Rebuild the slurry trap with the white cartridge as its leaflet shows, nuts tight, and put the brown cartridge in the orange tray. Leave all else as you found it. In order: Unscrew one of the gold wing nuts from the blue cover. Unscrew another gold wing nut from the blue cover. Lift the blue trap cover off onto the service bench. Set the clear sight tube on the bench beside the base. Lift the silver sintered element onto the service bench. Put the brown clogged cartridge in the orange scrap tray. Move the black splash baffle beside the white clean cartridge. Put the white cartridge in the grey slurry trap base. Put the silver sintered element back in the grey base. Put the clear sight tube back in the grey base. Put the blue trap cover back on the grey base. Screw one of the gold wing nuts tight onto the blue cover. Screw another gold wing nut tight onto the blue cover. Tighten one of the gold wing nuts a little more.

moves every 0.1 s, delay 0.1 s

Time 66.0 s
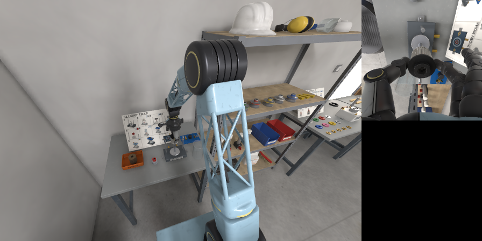C539 R492668409499600502472498596047t500463675i530594676m500534678r470595676e521524324

R500501500
hold
hold
R500501500
R500507500
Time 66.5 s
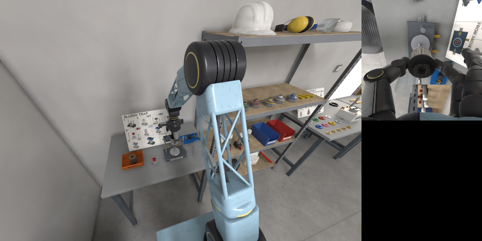C539 R492669409499600502472498596047t500463675i530594676m500534678r470595676e521525325

R500516500
R500524500
R500527499
R500525500
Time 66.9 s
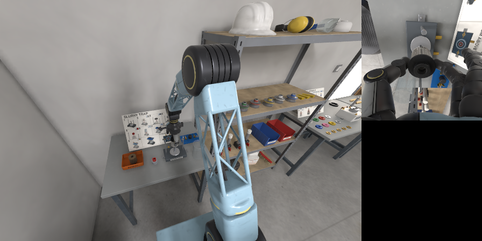C539 R492678409499600502472498596047t500463675i530594676m500534678r470595676e519528330

R501522500
R501522500
R500523500
R500522500
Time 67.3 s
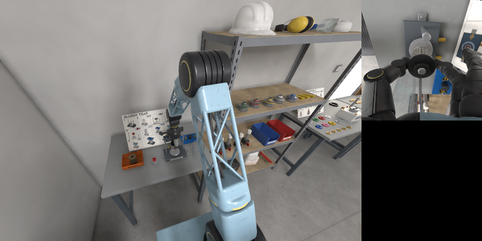C539 R492688409499600502472498596047t500463676i530594676m500534678r470595676e517532336

R500519500
R500514500
R500509500
R500504500
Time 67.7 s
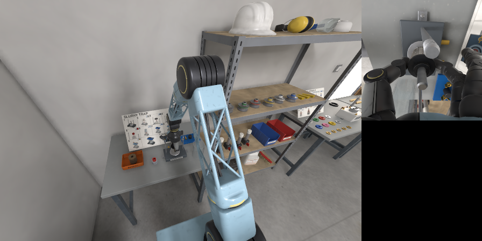C539 R492695409499600502472498596047t500463675i530594676m500534677r470595676e516535340

R500501500
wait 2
Rt500507499m500490498
R500500500t500499500m500499500
Rm500501500
hold
Rt500499500m500501500
R500499500
R500493500t500495500i500502499m500505500r500502499
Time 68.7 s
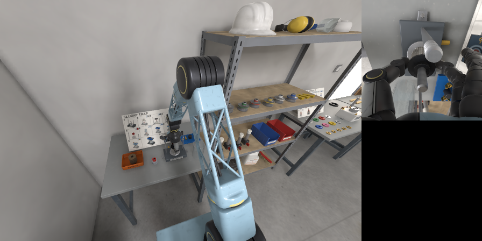C539 R492695409499600502472498596051t500461676i530594676m500536678r470595676e516535339

R500485500t500490500i500515492m500509500r500515492
R500476500t500492500i500517491r500517491
R498472499i500516490r500516490
R489479494i500515490r500515489
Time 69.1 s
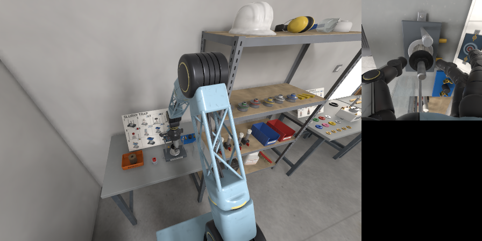C539 R491686409499600503472497596067t500453676i530611668m500544678r470611668e518531334

R477491488i500512491r500513490
R465502482i500509493
R456508477
R453512475i500504496r500502498
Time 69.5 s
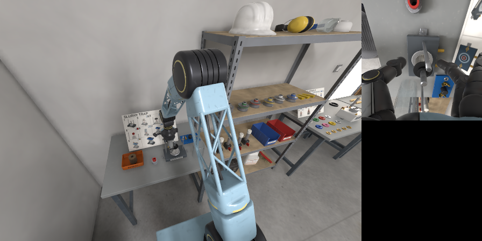C539 R477685402499600502472498596069t500453676i530623659m500545678r470623658e511530330

R453516476i500502498
R456521478i500502498
R460524480
R472523485
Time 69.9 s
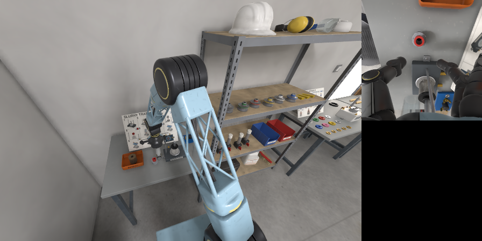C539 R458694393500600502472498596069t500453676i530622659m500545678r470624657e499535330

R485518492
R495510497i500503497
hold
hold
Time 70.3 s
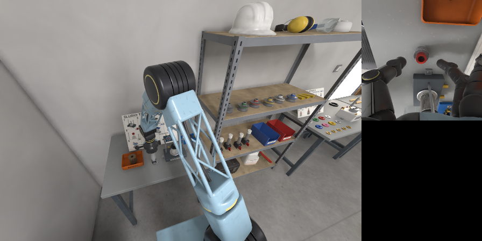C539 R454699390500600502472498596069t500453676i530622659m500545678r470624657e495538331

hold
hold
R500505500t500502500i500503498m500499500
R500511500t500505500m500495500
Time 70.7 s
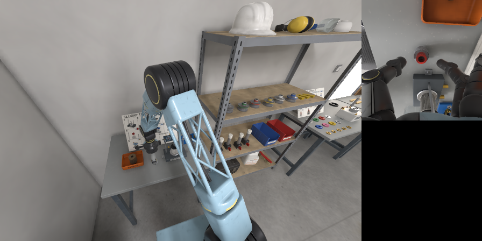C538 R454699391499600502472498596068t500453676i530623659m500545678r470625657e495538332

R500517500t500509500m500492500
R501520500t500511500m500489500
R501518500t500512500m500489500
R500513500t500512500m500489500
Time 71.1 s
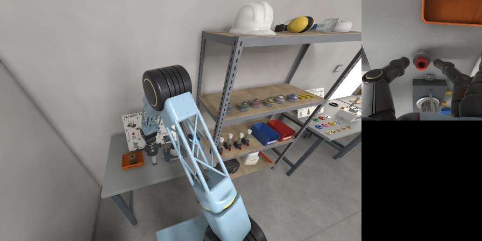C539 R454707390500600502472498596047t500463676i530624657m500534678r470625657e492542336

R500506500t500503500i500499501m500496500r500499501
R500502500t500507498i500495505m500489497r500496504
Rt500513496i500493506m500479493r500494505
Rt500517494i500493506m500475491r500492506
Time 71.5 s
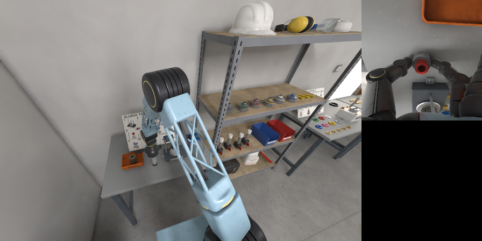C539 R454709391499600502472498596037t500468675i530621661m500528677r470621660e491543337

Rt500516495i500492506r500492506
Rt500517495i500492506m500475492r500492506
Ri500492506r500492505
R500498500i500492505r500492505
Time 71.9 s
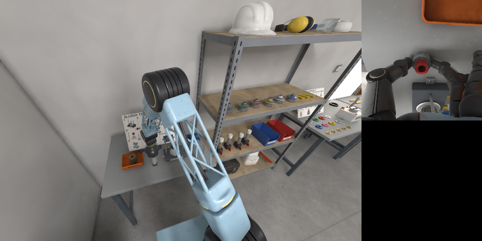C539 R454709391499600502472498596035t500469675i530611668m500528677r470611667e491543337

R500492500i500493504m500475491r500492505
R501483500i500495503r500492505
R502470500i500494503r500492505
R504458499r500491504
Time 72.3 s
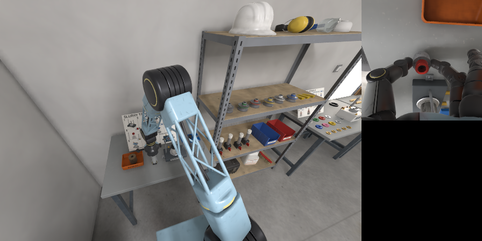C539 R455702390499600502472497596035t500469675i530603673m500528678r470601673e494539333

R508452497
R512452496i500496502
R517455496
R522457495i500496502
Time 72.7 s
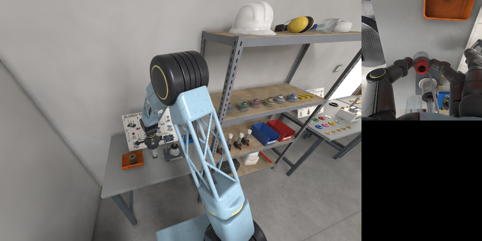C539 R459682389499600503472497596035t500469675i530598675m500528678r470595676e504528322

R528460497
R533464499
R537471505
R540477512
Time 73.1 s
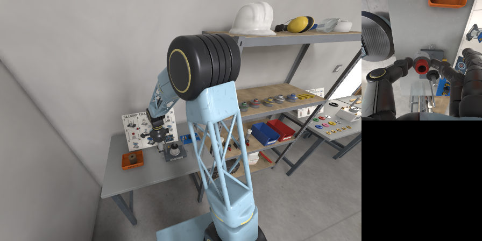C539 R473666389499600503472497596035t500469675i530596676m500528678r470595676e516520312

R539486522
R535495531
R528505537
R521513538
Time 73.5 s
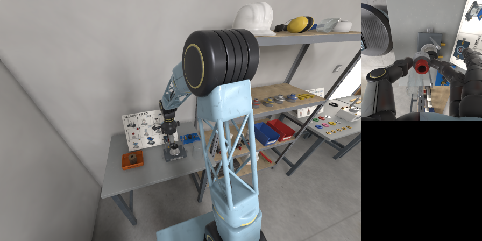C539 R488663401499600502472498596035t500469675i530596676m500528678r470595676e521520316

R513516529
R506515517
R502508507
hold
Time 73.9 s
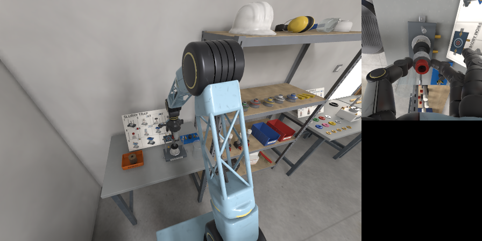C539 R492670409499600502472498596035t500469675i530596676m500528678r470595676e520525325

hold
hold
R500500500
R500502500
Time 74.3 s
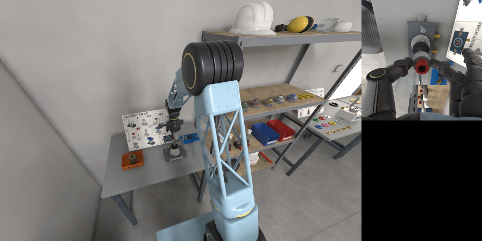C539 R492670409499600502472498596035t500469675i530596676m500528678r470595676e520525325

R500504499
R500505499
R500505500
R500504500
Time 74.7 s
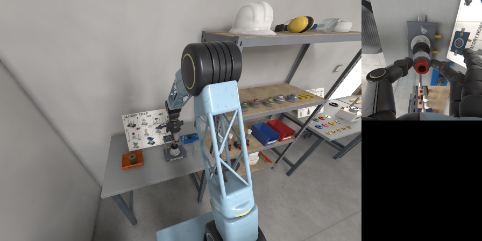C539 R492672409499600502472498596035t500469675i530596676m500528678r470595676e519526326

R500504500
R500503500
hold
hold
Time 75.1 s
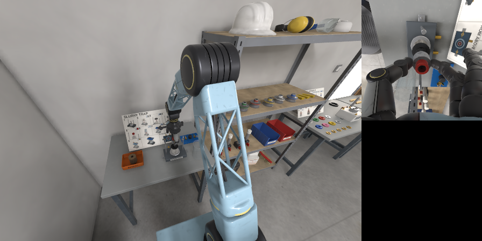C539 R492673409499600502472498596035t500469675i530596676m500528678r470595676e519526327

R500500500
R500507500
R500514500
R500516500
R500515500
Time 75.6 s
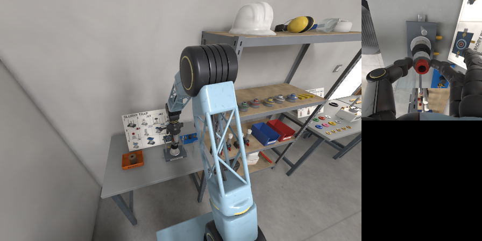C539 R492677409499600502472498596035t500469675i530596676m500528678r470595676e518528329

R500513500
R500510500
hold
hold
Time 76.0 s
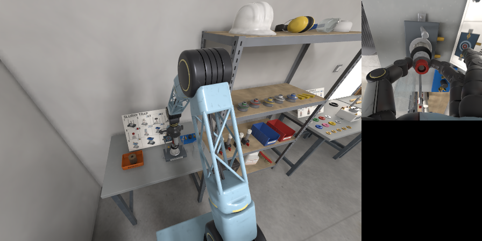C539 R492682409499600502472498596035t500469675i530596676m500528677r470595676e517530332

R500501500499500500500t500512497i500499500m500480494
R500500500498500500500t500504499m500493498
Rt500499500i500501500m500501500
Ri500501500
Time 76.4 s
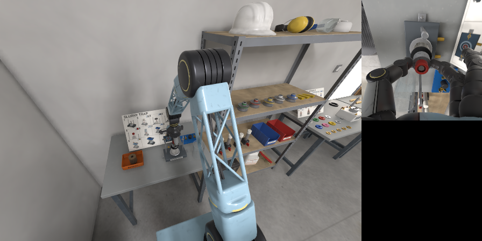C539 R492682409499600501472499596037t500468675i530595676m500529678r470595676e517530332

hold
R500499500t500499500m500501500
R500494500t500497500i500502499m500503500r500502499
R500486500t500492500i500511494m500507500r500511495
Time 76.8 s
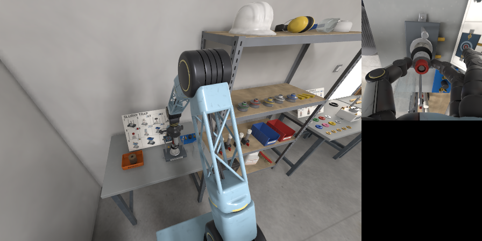C539 R492681409499600501472499596042t500466675i530596676m500532678r470595676e518530332

R501474500t500489500i500517490m500510500r500516491
R503464500t500488500i500520487m500511500r500516490
R510461499t500488500i500515489m500511500r500515490
R518464499499500499500t500488500i500511491m500511500r500511493
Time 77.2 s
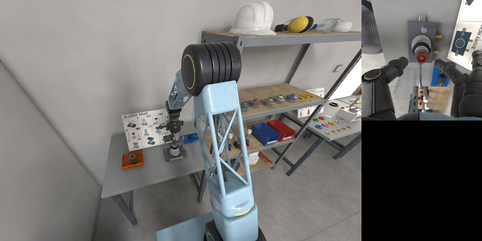C539 R493668409499600501472499596066t500454675i530617663m500544678r470614665e521524324

R530474499t500488500i500507494m500512500r500508494
R541486499t500488500m500512500r500506495
R547499498t500488500m500512500
R549507499t500488500i500501499m500511500
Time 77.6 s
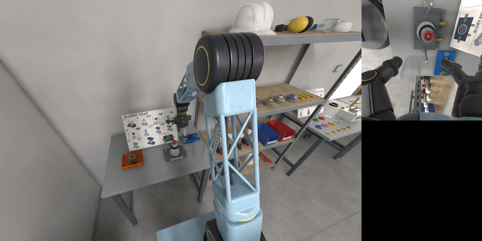C539 R510661408500600500472500596094t500440676i530624658m500558678r470623658e528521319

R548515498t500488500m500511500
R546520498t500492500
R542525498
R537528499
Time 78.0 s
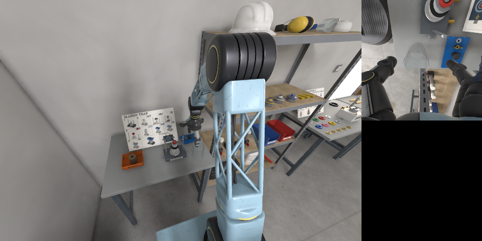C539 R529669407499600500472500596115t500430676i530624657m500569678r470624657e534522322

R526525499
R514519500
R504509500
hold
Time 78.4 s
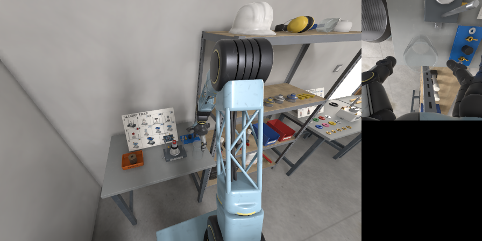C539 R537677407500600500472500596116t500429676i530624657m500569678r470624657e537524327

R500500500
R500500500
R500502500t500505500m500498500
R500509500t500508500m500495500
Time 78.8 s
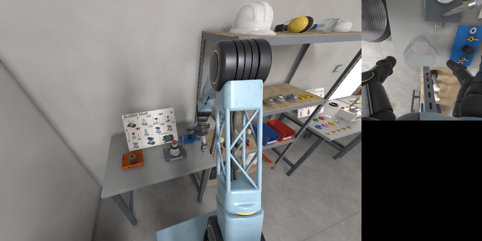C539 R537678407500600500472500596115t500430676i530624657m500569678r470624657e537524328

R500518500t500511500m500491500
R501523500t500509500m500490500
R501522500m500489500
R500513499t500505500m500489500
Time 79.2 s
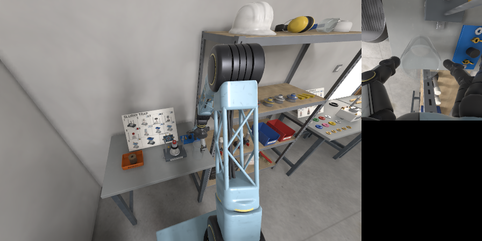C539 R537686407500600500472500596093t500440676i530624657m500557678r470624657e536528334

R500505499t500505500m500495500
R500500500t500495500m500499500
Rt500502500i500497503m500489499r500498502
Rt500510500i500494505m500478497r500493506
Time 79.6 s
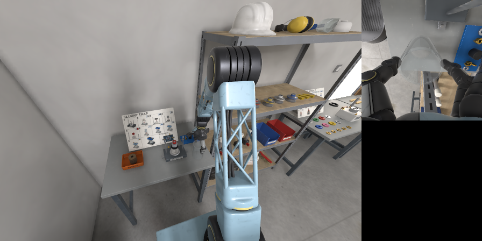C539 R537688407500600500472500596088t500440676i530624657m500551678r470624658e536529334

Rt500520499i500493506m500469495
Ri500492506m500472495r500492506
Rt500522498i500492506m500470494r500492506
Ri500492506r500492506
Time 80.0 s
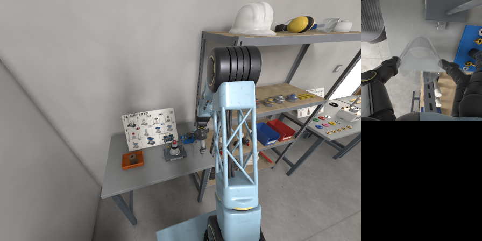C539 R537688407500600500472500596083t500441676i530614665m500548678r470614665e536529334

R500498500i500492505r500492505
R500491500i500492505m500470495r500492505
R499481499t500520499i500492505r500492505
R495467495i500492505m500471495r500492505
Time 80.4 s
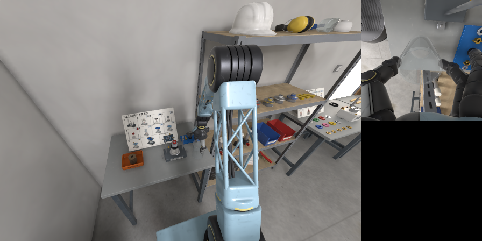C539 R537684407500600500472500596083t500442676i530605671m500549678r470604672e536527332

R491456492t500519499i500493504r500494503
R485453488
R479455485
R474457485i500498500m500471495r500498501
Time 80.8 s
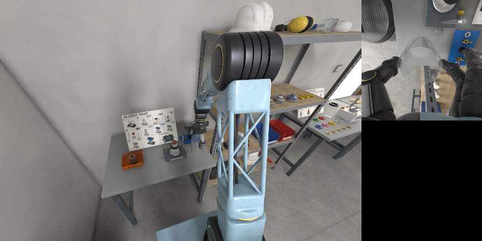C539 R531665402500600500472500596083t500442676i530598675m500549678r470598675e535519316

R471458486
R468461489i500498501r500497501
R465463493
R461465500
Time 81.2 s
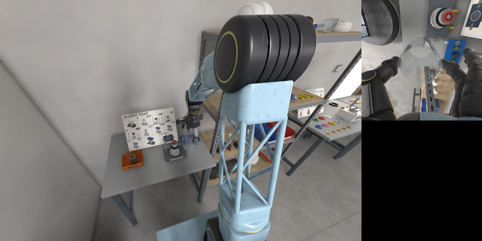C539 R517648397500600501472499596083t500442676i530596676m500549678r470595676e534514303

R459469506t500521498i500498500m500469494r500499500
R458477515
R460486521
R466501523
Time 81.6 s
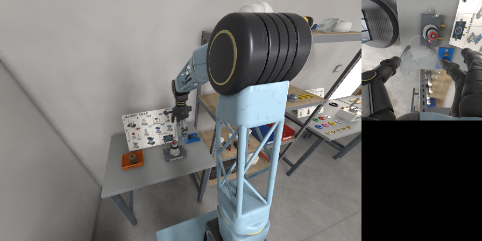C538 R499637403500600500472500596083t500442676i530594676m500549678r470594676e529515305

R474514521
R485521514
R494521507
R499513501
